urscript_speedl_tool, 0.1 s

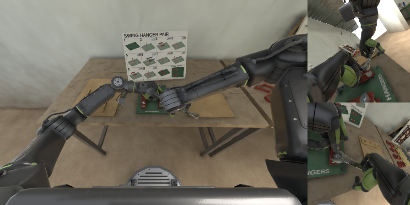R 113 441 305, 3 100 -1, 59 -1 81, 22, tips 17 22 106, 17 74 105, 6 44 76, -10 40 66, -22 40 59. L 34 412 370, 62 79 0, -79 62 0, 0, tips 21 -44 80, 18 -47 124, 6 -44 74, -10 -40 66, -23 -39 60. Base. Head 0 50. Camera 463, 0 77 64, 100 0 0

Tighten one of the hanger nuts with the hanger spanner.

speedl(in_tool([0.001, 0.029, -0.003, -0.01, -0.01, -0.31]), a=5) # right
rq_move(197) # right
set_thumb([0.000, 0.000, 0.000]) # right
set_index([0.000, 0.000, 0.000]) # right
set_middle([0.008, 0.004, -0.011]) # right
set_ring([0.000, 0.000, 0.000]) # right
set_little([0.000, 0.000, 0.000]) # right
speedl(in_tool([0.000, 0.000, 0.000, 0.00, 0.00, 0.00]), a=5) # left
rq_move(255) # left
set_thumb([0.000, 0.000, 0.000]) # left
set_index([0.000, 0.000, 0.000]) # left
set_middle([0.000, 0.000, 0.000]) # left
set_ring([0.000, 0.000, 0.000]) # left
set_little([0.000, 0.000, 0.000]) # left
set_base([0.000, 0.000, 0.00])
set_head([0.00, 0.00])
